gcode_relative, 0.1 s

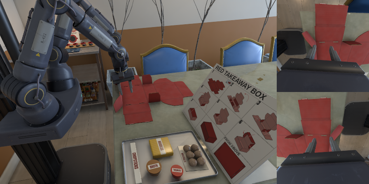R 438 -13 115, 10 2 -99, -99 -7 -10, 45. L 437 260 116, 10 -3 -99, 99 -7 10, 45. Base. Camera 421 -770 571, 9 85 -52, 99 -14 -5

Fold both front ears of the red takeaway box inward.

T1 G91 G1 X-13.8 Y-4.9 Z-0.8 A0.2 B0.5 C-7.3 S45.4
T2 G91 G1 X-13.3 Y4.7 Z-1.1 A0.1 B0.1 C7.8 S45.4
